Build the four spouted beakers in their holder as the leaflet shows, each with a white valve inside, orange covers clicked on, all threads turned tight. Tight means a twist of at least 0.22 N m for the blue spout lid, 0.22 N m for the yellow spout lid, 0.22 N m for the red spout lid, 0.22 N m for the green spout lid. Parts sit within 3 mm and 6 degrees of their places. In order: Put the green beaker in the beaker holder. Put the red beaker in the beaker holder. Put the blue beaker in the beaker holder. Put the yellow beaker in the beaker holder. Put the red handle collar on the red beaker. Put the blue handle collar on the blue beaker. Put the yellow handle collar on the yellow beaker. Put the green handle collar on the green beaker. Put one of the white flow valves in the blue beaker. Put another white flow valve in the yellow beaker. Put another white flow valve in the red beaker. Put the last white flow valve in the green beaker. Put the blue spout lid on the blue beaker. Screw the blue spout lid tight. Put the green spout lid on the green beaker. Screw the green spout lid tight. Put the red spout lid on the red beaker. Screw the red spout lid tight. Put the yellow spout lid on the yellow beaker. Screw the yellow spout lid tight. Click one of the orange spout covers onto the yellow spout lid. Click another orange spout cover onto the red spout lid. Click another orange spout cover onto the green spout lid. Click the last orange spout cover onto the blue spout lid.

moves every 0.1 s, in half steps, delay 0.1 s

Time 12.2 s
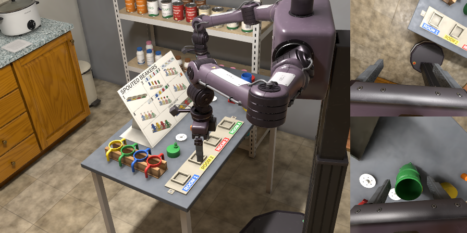C535 R514778732501600500487500599080e573683697 L505725516500600500523500597110e544643456

hold
hold
hold
hold
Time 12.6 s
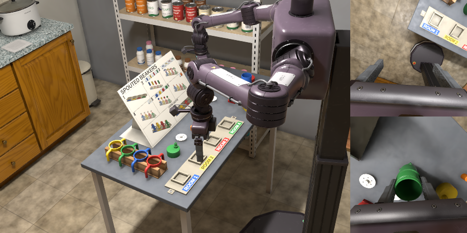C535 R514779732501600500487500599050e573683697 L505725516500600500523500597110e544643456

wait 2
R502496496500500502495
R502494496
R504476497500500500500
R505458489
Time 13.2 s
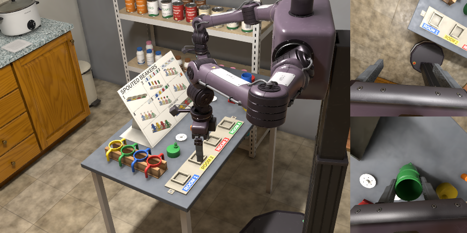C535 R514778732500600500487500599050e574683697 L505725516500600500523500597110e544643456

R511454457500496500500
R520460422500492500500
R527470399500488500500
R531482385498486500500
